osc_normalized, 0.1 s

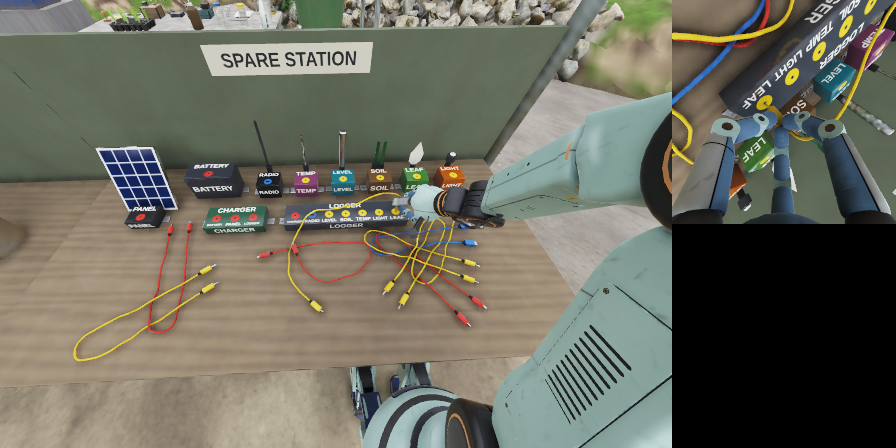R 481 -5 83, 63 36 -69, 60 34 73, 7, tips 0 -18 147, 8 1 144, -8 1 144. Base. Head -3 54. Camera 57 206 581, 58 -3 -81, -5 -100 0

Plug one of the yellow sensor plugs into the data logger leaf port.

[-0.005, -0.003, -0.020, 0.000, 0.000, 0.000, 1.00, 0.000, 0.000, 0.000, 0.000, 0.000, 0.000, 0.000, 0.000, 0.000, 0.000, 0.000, 0.000, 0.000, 0.000]
